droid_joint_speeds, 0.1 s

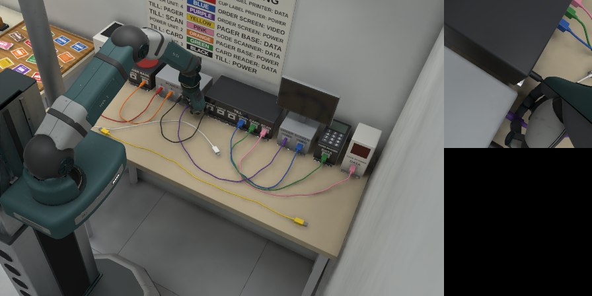R joints -84 59 78 39 95, 95 619 874, -58 18 -79, 79 -10 -61, 0, tips 17 35 106, 19 55 108, 7 46 63. Torso joints 712. Base. Camera 694 -490 2039, -25 63 -74, 90 44 6

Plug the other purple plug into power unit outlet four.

[0.00, -0.03, 0.01, 0.02, 0.00, 1.00, 0.000, 0.000, 0.000, 0.000, 0.000, 0.000, 0.000, 0.000, 0.000, 0.000, 0.000, 0.000, 0.00]
